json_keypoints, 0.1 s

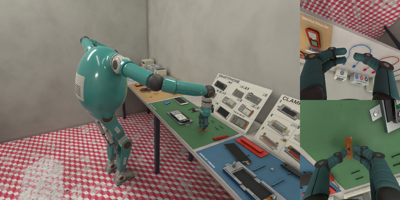R 271 -734 29, 0 2 -100, 64 77 2, 13, tips 0 -15 145, 12 14 147, -12 14 147. L 388 383 117, 37 -9 -92, -5 99 -12, 14, tips 0 16 129, 12 -15 131, -12 -15 131. Base. Camera -536 -1233 626, 56 71 -42, 78 -62 -2
{"right": {"points": [270.5, -736.3, 148.9, 260.4, -746.7, 28.6, 281.1, -721.5, 29.1], "thumb": [0.0, -15.3, 145.3], "index": [11.5, 14.5, 146.5], "middle": [-11.5, 14.2, 146.6]}, "left": {"points": [342.6, 393.9, 227.6, 386.7, 400.1, 114.9, 388.3, 366.0, 118.9], "thumb": [0.0, 16.4, 129.5], "index": [11.5, -15.1, 130.7], "middle": [-11.5, -15.1, 130.8]}, "base": [0.0, 0.0, 0.000]}

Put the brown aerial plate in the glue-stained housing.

{"right": {"points": [270.1, -736.1, 137.9, 260.3, -746.8, 17.6, 281.3, -721.4, 18.1], "index": [11.5, 14.6, 147.0], "middle": [-11.5, 14.2, 146.2]}, "left": {"points": [342.6, 393.9, 227.5, 386.7, 400.0, 114.8, 388.3, 366.0, 118.8], "thumb": [0.0, 16.2, 129.4], "index": [11.5, -14.5, 130.6], "middle": [-11.5, -14.5, 130.7]}, "base": [0.1, -0.1, 0.000]}
